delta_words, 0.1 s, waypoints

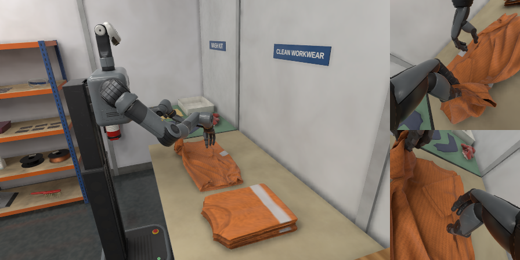R 42 675 1388, -3 99 -14, 24 15 96, 34, tips 17 22 124, 26 73 125, 6 72 125, -15 72 121. L -127 632 1495, -4 100 -1, -100 -4 -8, 0, tips 17 -33 125, 24 -51 125, 6 -49 125, -13 -48 121. Base. Camera 791, -2 38 92, 100 6 0

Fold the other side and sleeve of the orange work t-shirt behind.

R right 45 up 10 near 20 cw 2 open 1t500500500i500500500m500500500r500499500 L right 50 down 10 away 10 tipaway 0 open 1t501484495i499509496m500504498r500499500 B500500500
